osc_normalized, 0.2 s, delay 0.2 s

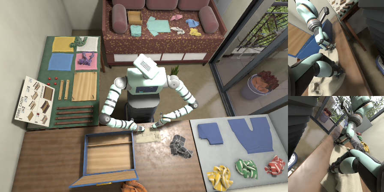R 358 -45 14, 1 3 -100, 17 98 3, 0, tips 12 38 105, 20 37 104, 2 41 107. L 337 88 12, 1 -2 -100, -39 92 -2, 0, tips 14 -42 104, 21 -38 104, 4 -41 105. Base. Camera 760 -206 1580, -44 13 -89, 10 99 9

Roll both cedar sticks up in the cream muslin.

[0.031, -0.003, 0.054, -0.012, 0.053, 0.014, 1.00, 0.000, 0.000, 0.000, 0.000, 0.000, 0.000, 0.000, 0.000, 0.000, 0.031, 0.000, 0.062, 0.016, 0.039, -0.014, 1.00, 0.000, 0.000, 0.000, 0.000, 0.000, 0.000, 0.000, 0.000, 0.000, 0.000, 0.000, 0.000]
